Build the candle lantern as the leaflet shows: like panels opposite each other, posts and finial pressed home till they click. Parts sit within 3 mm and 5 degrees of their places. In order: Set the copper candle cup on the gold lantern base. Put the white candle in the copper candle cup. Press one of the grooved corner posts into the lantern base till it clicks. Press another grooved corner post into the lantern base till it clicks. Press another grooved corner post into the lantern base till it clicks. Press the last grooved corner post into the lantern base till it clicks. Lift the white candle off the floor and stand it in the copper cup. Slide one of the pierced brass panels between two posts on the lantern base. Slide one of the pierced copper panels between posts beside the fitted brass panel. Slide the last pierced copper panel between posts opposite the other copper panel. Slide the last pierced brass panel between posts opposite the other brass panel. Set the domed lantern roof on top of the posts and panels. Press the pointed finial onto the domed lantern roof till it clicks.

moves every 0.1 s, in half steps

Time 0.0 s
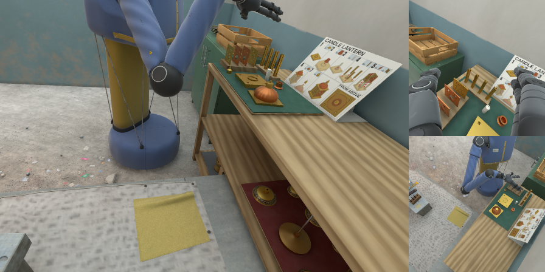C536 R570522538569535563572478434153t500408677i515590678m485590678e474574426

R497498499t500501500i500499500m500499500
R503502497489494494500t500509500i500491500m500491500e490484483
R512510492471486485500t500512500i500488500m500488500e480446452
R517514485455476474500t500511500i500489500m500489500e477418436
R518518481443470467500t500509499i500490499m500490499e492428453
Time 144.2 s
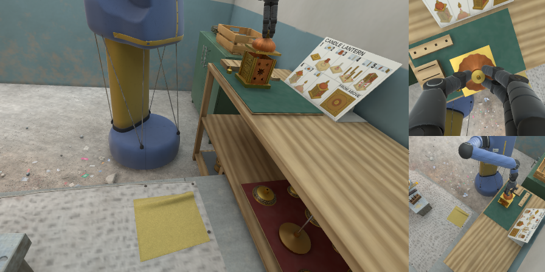C536 R574534503522597491482495402018t500479676i515519678m485520678e479415439

R497508506
R497502499
hold
hold
hold
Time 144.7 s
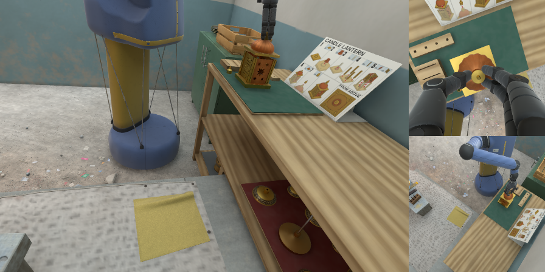C536 R574536504521597491482495402018t500479676i515519678m485520678e481416439

R496498502502498499500
R498504501
R497506499
R498504501502500499500
R496504502
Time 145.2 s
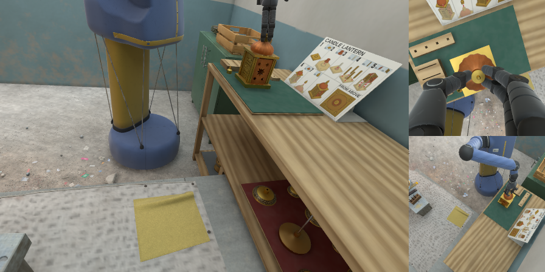C536 R574538504522597493483497402018t500479676i515519678m485520678e481417437

R496506500
R496510500
R497510499
R497504499
hold
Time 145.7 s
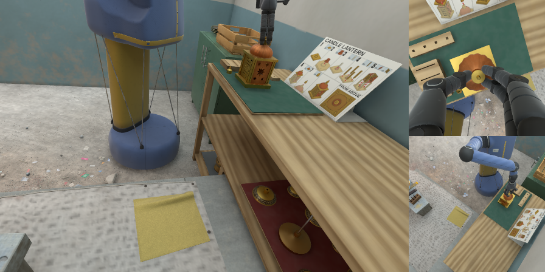C536 R574541504522597493483497402018t500479676i515519678m485520678e482419437

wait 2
R497496499t500516494i500487495m500487495
Rt500506498i500495498m500496498
Rt500499500i500501500m500501500
R497492499t500498500i500502500m500502500
R496476500t500497500i500503500m500503500
R496458500500502500500t500496500i500504500m500504500
R495450503501510502500t500490500i500511500m500510500
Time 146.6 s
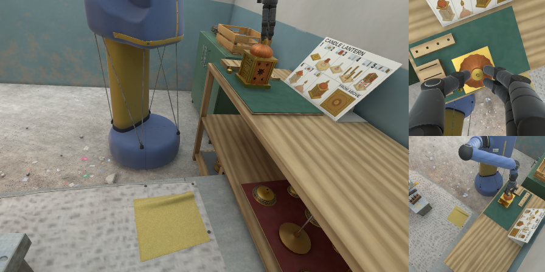C536 R573535504522597493482497402028t500474677i515523678m485525678e480417437

R492454506504522503500m500508500e498482514
R481478515505532504500e508490516
R470506525505536504500e521504514
R463526533505536504500e530512514
R460530535505536504500
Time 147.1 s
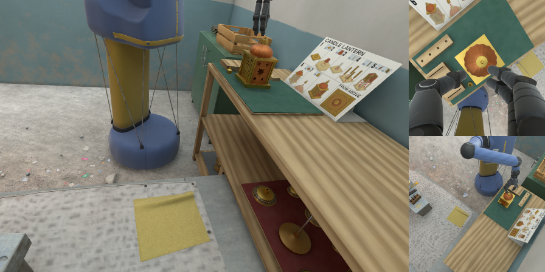C536 R567534510516598491453500412043t500466677i515532678m485532678e481415441

R457532534505536504500
R458534536504538503500
R458534536504538503500
R460534535505536504500
R460536532505536504500
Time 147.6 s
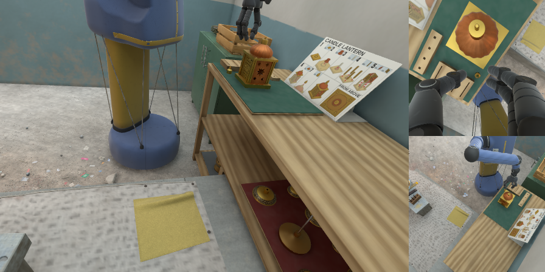C536 R556543520510599490425500434044t500466677i515532678m485532678e489419444

R463538528505538504500e535526511
R468542526505536504500e534528509
R472546524505536504500
R474554520503536505500
R477562517502534504500
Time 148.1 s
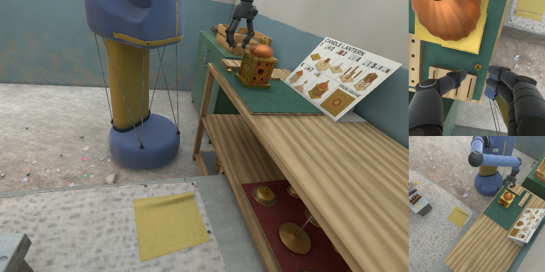C536 R549557527502600490407499463044t500466677i515532678m485532678e498426446

R481574512501534502500
R489580508499532503500e549558508
R495570503499528503500e542552507
R497556499501522502500e530546500
R496538500501516502500e521538498
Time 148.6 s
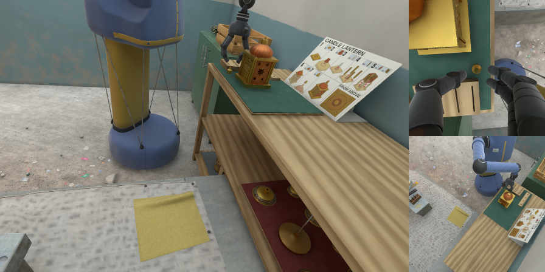C536 R547574528497599490401496487044t500466677i515532678m485532678e509439448

R497524499500510500500e515526499
hold
hold
R497498499
hold
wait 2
